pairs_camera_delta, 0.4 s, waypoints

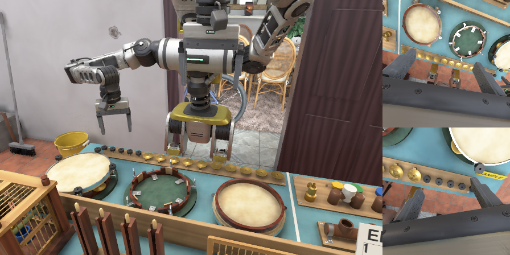R -283 8 903, -1 87 49, -98 10 -19, 87. L 42 -105 539, 0 88 48, -99 -8 15, 106. Base. Camera 1398, 0 -88 -48

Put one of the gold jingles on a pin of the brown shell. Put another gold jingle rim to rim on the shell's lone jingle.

R: position x=+78 y=+37 z=+41 rotation rx=+0.1 ry=-12.1 rz=-6.6 grip=-32 | L: position x=+13 y=+45 z=+82 rotation rx=+0.2 ry=-25.8 rz=-13.8 grip=-20 | base forward=+0 left=+0 turn_left=+0.0
